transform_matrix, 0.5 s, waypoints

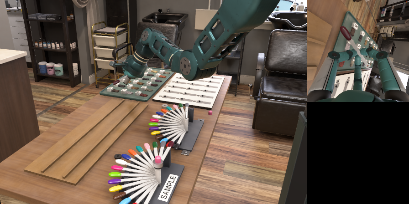R 515 -459 1002, 44 -64 -63, -26 -76 60, 8, tips 0 -11 150, 14 8 152, -9 5 150. Base. Camera 208 641 1401, 16 -90 -42, -98 -18 0
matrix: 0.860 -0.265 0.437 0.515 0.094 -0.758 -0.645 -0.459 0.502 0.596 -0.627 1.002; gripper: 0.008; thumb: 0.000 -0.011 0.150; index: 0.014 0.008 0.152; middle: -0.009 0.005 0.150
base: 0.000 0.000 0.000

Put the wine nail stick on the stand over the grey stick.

matrix: 0.447 0.352 0.822 0.530 0.894 -0.202 -0.400 -0.400 0.026 0.914 -0.405 1.045; gripper: 0.000; thumb: 0.000 -0.009 0.149; index: 0.005 0.003 0.147; middle: -0.005 0.003 0.147
